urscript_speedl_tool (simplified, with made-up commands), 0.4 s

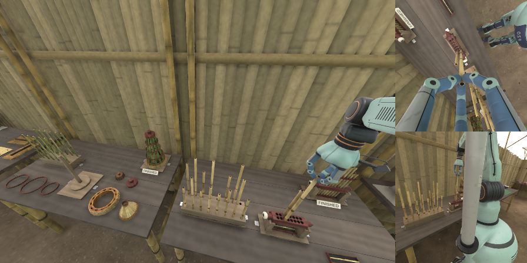R 438 401 303, -4 100 -2, -96 -4 -28, 5, tips 0 -9 146, 10 5 146, -11 6 146. Base. Head 11 34. Camera 854, 0 56 83, 100 0 0

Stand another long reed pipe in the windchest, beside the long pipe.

speedl(in_tool([0.001, -0.002, 0.029, 0.02, -0.03, 0.00]), a=5)
rq_move(238)
set_thumb([0.000, 0.000, 0.000])
set_index([0.000, 0.000, 0.000])
set_middle([0.000, 0.000, 0.000])
set_base([0.000, 0.000, 0.000])
set_head([0.00, 0.00])
